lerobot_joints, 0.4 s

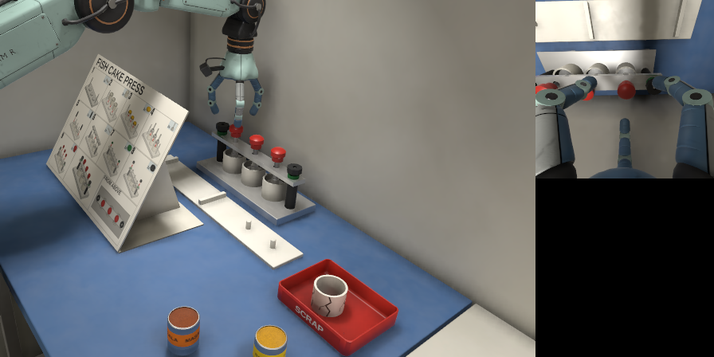R joints -7 53 41 -1 80 -52, 664 80 173, 0 0 -100, 52 86 0, 88, tips 0 -52 147, 45 26 146, -45 26 146. Torso joints 295. Base. Camera -19 -799 595, 60 65 -47, 76 -64 9
{"j1.pos": -6.8, "j2.pos": 52.7, "j3.pos": 41.3, "j4.pos": -0.6, "j5.pos": 79.6, "j6.pos": -51.9, "grip.pos": 62, "thumb_x.pos": 0.0, "thumb_y.pos": -52.0, "thumb_z.pos": 146.6, "index_x.pos": 45.2, "index_y.pos": 25.7, "index_z.pos": 146.1, "middle_x.pos": -44.6, "middle_y.pos": 25.8, "middle_z.pos": 146.5, "t1.pos": 294.5, "forward.pos": 0.0, "left.pos": 0.0, "turn_left.pos": 0.0}

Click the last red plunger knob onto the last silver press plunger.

{"j1.pos": -5.5, "j2.pos": 37.3, "j3.pos": 62.3, "j4.pos": -0.7, "j5.pos": 74.6, "j6.pos": -53.1, "grip.pos": 63, "thumb_x.pos": 0.0, "thumb_y.pos": -53.3, "thumb_z.pos": 146.2, "index_x.pos": 45.5, "index_y.pos": 26.5, "index_z.pos": 146.5, "middle_x.pos": -46.0, "middle_y.pos": 26.8, "middle_z.pos": 146.3, "t1.pos": 294.6, "forward.pos": -0.1, "left.pos": -0.1, "turn_left.pos": 0.0}
